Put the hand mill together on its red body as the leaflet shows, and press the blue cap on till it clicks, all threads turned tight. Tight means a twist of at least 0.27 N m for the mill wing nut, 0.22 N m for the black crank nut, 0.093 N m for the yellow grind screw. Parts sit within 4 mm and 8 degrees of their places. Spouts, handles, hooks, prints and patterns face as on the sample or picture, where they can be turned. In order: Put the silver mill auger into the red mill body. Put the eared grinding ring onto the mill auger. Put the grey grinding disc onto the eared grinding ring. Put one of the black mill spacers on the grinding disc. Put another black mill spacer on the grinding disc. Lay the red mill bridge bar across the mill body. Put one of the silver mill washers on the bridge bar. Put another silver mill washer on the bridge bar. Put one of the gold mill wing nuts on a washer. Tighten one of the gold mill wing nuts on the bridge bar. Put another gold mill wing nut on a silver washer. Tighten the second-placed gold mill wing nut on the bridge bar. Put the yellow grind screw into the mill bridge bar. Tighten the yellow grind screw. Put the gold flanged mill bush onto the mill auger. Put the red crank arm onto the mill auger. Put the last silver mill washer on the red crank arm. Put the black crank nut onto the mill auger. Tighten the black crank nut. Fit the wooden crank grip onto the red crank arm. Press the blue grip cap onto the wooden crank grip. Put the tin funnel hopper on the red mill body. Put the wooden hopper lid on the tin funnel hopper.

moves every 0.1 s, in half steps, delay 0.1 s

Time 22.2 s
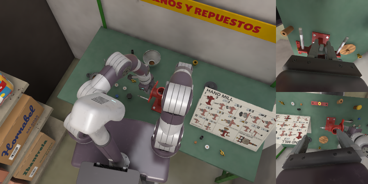C566 R539787371500600499401500517094e525682322 L504842401515599493541500591026e473726379

hold
L497498499
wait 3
L494470500
L488442502500500500540
L477428507502502499540
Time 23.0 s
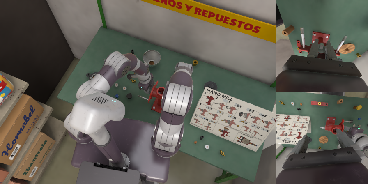C566 R539787371500600499401500517094e525682322 L504839402515599493541500591026e472724378

L462432514506502500540
L435446527507502502528
L411464536504500505500
L392486544502498506500
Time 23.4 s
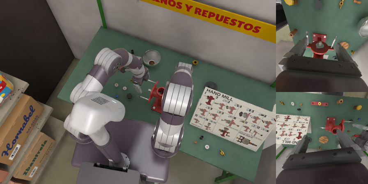C566 R539787371500600499401500517094e525682322 L494826406515599497542496591094e464713375

L385502547500498508500
L383514547500496508500
L383524547500496508500
L384532545500496508500
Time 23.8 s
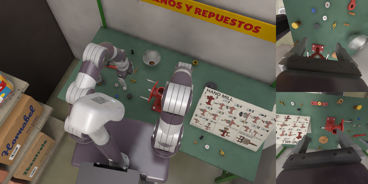C566 R539787371500600499401500517094e525682322 L471827416511599497540498592094e452712381

L385536542500496508500
L390542543502496508500
L392548542502496508500
L394554542
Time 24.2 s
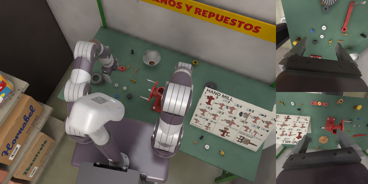C566 R539787371500600499401500517094e525682322 L448835426507600498538500593094e440718389

L395558541502500506500
L399566540504502507500
L407572537504504507500
L422578531504504507500
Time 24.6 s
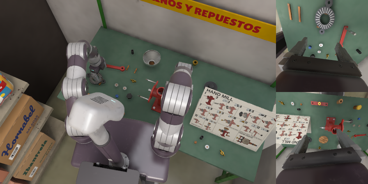C566 R539787371500600499401500517094e525682322 L427848435504600499538500592094e428730397

L438578523504506505500
L460568513502506506500
L480550504501506504500
L494528500
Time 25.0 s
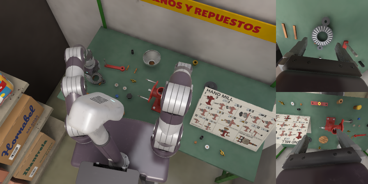C566 R539787371500600499401500517094e525682322 L416863440501600499542501591094e421746402

hold
hold
hold
hold
hold
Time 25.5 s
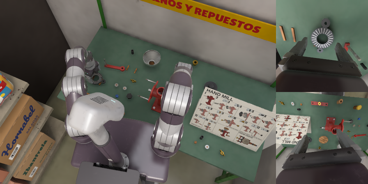C566 R539787371500600499401500517094e525682322 L416865440500600500543500590094e420749403

L502498499
hold
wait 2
L501524497
L502548499
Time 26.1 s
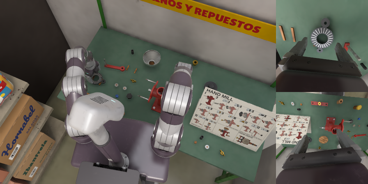C566 R539787371500600499401500517094e525682322 L416865440500600500543500590094e420749403

L500552500
L500538500
L499518498
hold
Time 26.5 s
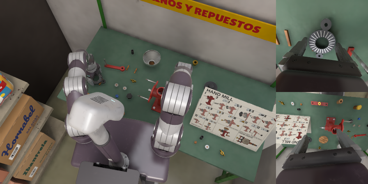C566 R539787371500600499401500517094e525682322 L416875440500600499543500590094e420759403

L499498498
L501498497500500500460
L502498499500500500460
L500498500500500500460
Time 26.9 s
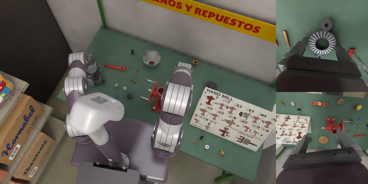C566 R539787371500600499401500517094e525682322 L416876440500600500543500590089e420759403

L500498500500500500490
L499498498500500500490
L499498498500500500490
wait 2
L501476497
L501452497503502501500
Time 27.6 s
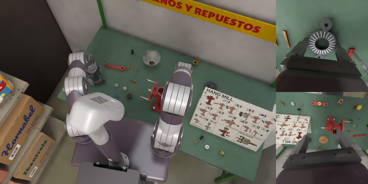C566 R539787371500600499401500517094e525682322 L416876440500600500543500590090e420760403

L504438501509504503500
L511438496516508503500
L524442495524510503500
L536448493532512503500
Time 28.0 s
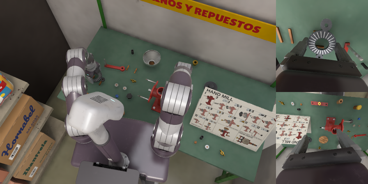C566 R539787371500600499401500517094e525682322 L417866440499600506546495589090e421748402

L545452488537514503500
L552456486540516500500
L562460483538518488500
L571464480533522473500
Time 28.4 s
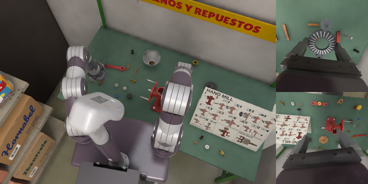C566 R539787371500600499401500517094e525682322 L426856438500595532554473579090e427736396

L575470479523524459500
L574476475514524450500
L573478473507528448500
L570480470503530449500
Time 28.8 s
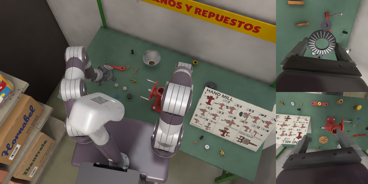C566 R539787371500600499401500517094e525682322 L441850434529584546555446564090e425734395

L570480470502534451500
L567480466500538454500
L565482467503542457500
L563482466505546461500
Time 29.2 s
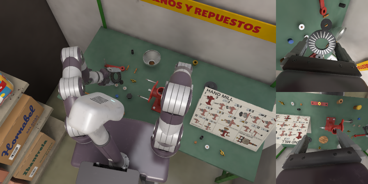C566 R539787371500600499401500517094e525682322 L456846428566566535546427551090e419740398

L563484466508550464500
L560486464511552467500
L558488465513552469500
L558488465515552468500
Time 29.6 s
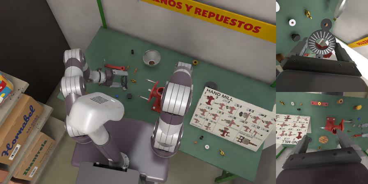C566 R539787371500600499401500517094e525682322 L470843420589544509539414532090e419750401

L558488463516550464500
L556488464517546461500
L554488464517542459500
L553488467513536460500
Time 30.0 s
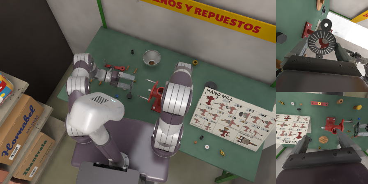C566 R539787371500600499401500517094e525682322 L482841413595521478524403511090e426763404

L544492472509526470500
L533494477508518479500
L517496486505508488500
hold
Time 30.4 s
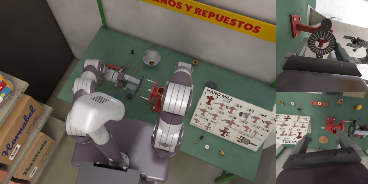C566 R539787371500600499401500517094e525682322 L491839407591502459502400500090e435776403

hold
L499496498
L503496497
L509494495499500498500
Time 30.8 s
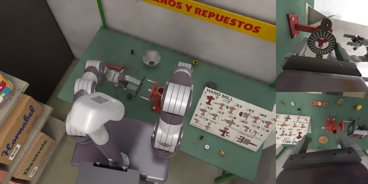C566 R539787371500600499401500517094e525682322 L492839407591501459501400500090e436777403

L511494495
L511494495
L509496495
L508496493
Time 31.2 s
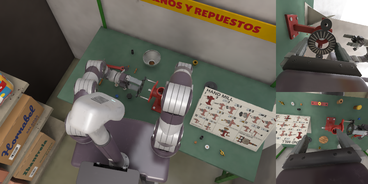C566 R539787371500600499401500517094e525682322 L494839406591500459500400500090e437776402

L508496493
L508496493
L508496493
L510496493
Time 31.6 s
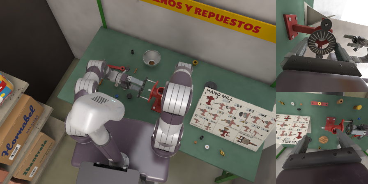C566 R539787371500600499401500517094e525682322 L496839405591500459500400500090e439776402

L511496495
L509496495
L508496493
L508496493
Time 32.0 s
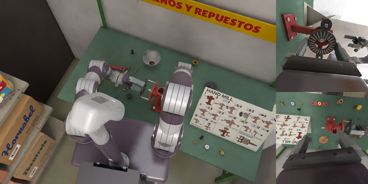C566 R539787371500600499401500517094e525682322 L498839404591500459500400500090e440776402

L508498493499502498500
hold
hold
hold
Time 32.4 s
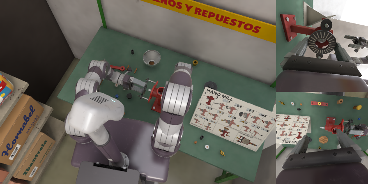C566 R539787371500600499401500517094e525682322 L499839404591500458500400501090e441776402

hold
hold
L497494499
hold
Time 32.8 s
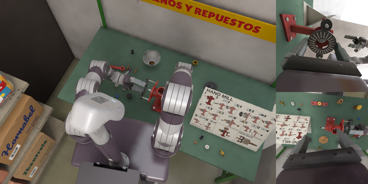C566 R539787371500600499401500517094e525682322 L499839404591500458500400500090e441776402

L497496499
hold
hold
hold
L521496487
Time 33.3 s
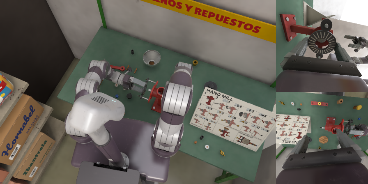C566 R539787371500600499401500517094e525682322 L499839404591500458500400500090e441776402

L542496479
L549496476
L545496477
L529496485
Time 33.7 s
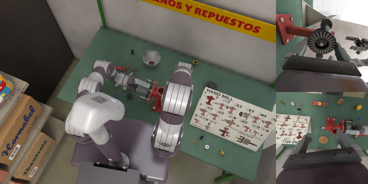C566 R539787371500600499401500517094e525682322 L507839400591500458500400500090e446775401

L512496492
hold
L501498497500498500510
hold
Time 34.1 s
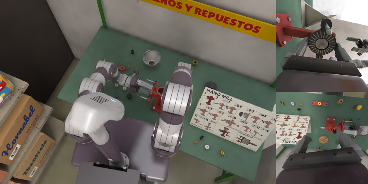C566 R539787371500600499401500517094e525682322 L509839399591500458500400501090e449775400

hold
hold
hold
hold
L473498508
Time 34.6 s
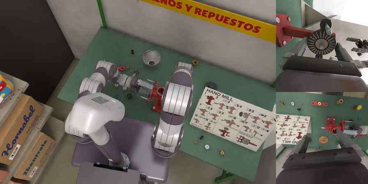C566 R539787371500600499401500517094e525682322 L510839399591500458500400501094e450775400

L450498520500500500460
L448498522497498505460
L461500516493496513460
L475498514486490528490
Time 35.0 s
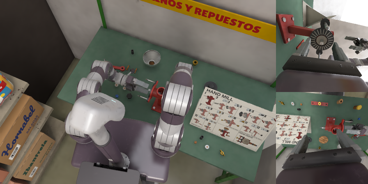C566 R539787371500600499401500517094e525682322 L502839402591501459501400501058e444775401

L484496516478482543500
L493490517472474551500
L499486517470468551500
L503482518471460549500
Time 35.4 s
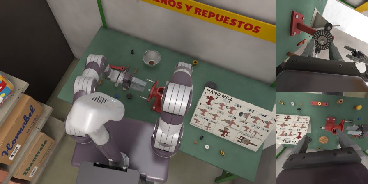C566 R539787371500600499401500517094e525682322 L498838406593520469527405518048e441761403

L506480519473454546500
L508478520476452543500
L510474520481450539500
Re500502500 L512472519486446536500e546408460
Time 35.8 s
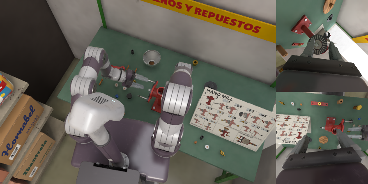C566 R539787371500600499401500517094e525682322 L500834410587548492546424547048e445740398

L515468521492446534500
L517466520497448532500
L519464521501448531500
L519466519503450530500
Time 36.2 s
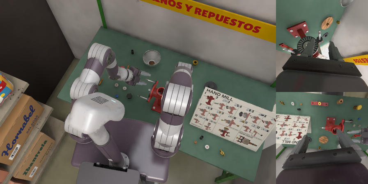C566 R539787371500600499401500517094e525682322 L502828415570568519540439569048e455722388

L518466517503454529500
L519466515496456526500
L523466512485458526500
L529468506475476527500
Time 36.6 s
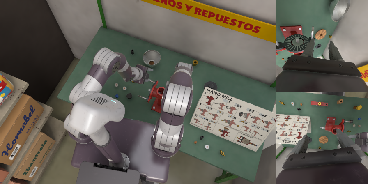C566 R539787371500600499401500517094e525682322 L506822419544581539526447580048e464711374

L532468501467492527500
L526472502462486525500
L523478501458472521500
L518490498460460521500
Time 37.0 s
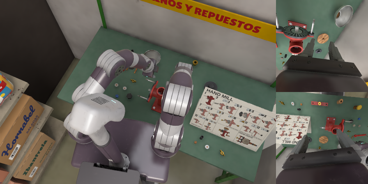C566 R539787371500600499401500517094e525682322 L512815420522594525522470593048e468709371

L513498496465456521500
L506508494472464519500
L503512495481476514500
L499510496492488507500
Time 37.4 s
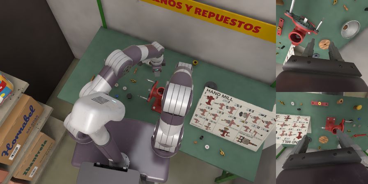C566 R539787371500600499401500517094e525682322 L516815419503600504496496600048e475718376

hold
L495498497500500500500
hold
hold
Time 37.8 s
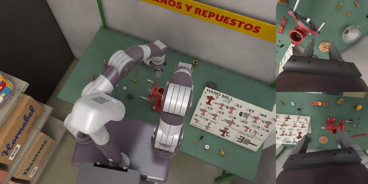C566 R539787371500600499401500517094e525682322 L516816419499600500491500600048e476720377

hold
B501495500
B503485500
B506474500
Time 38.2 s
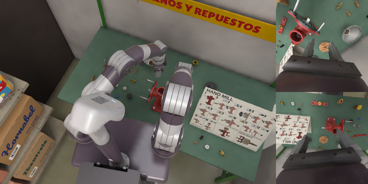C566 R540786371500600499401500517094e525682322 L516816419500600500491500600048e477721377

B508464500
L510500499 B509455500
B511447500
B513442500
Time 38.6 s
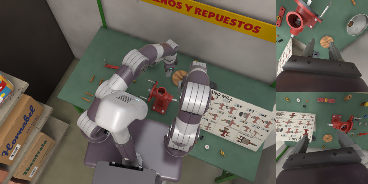C566 R557787372500600499401500517094e540682323 L533816420500600500491500600048e491721378

B514437500
B514434500
B514432500
B514433500
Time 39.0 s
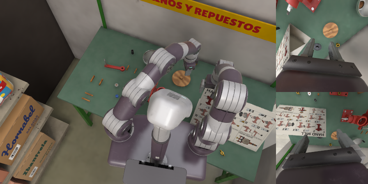C566 R584787373500600499401500517094e566682324 L560816421499600500491500600048e518721379

B514435500
B513439500
B512445500
B510453500
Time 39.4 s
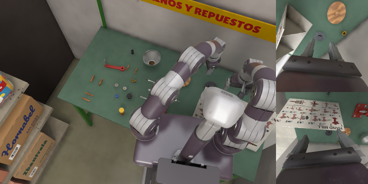C566 R612787374500600499401500517094e594682325 L588816422499600500491500600048e546720380

B508461500
B506471500
B504481500
B502491500
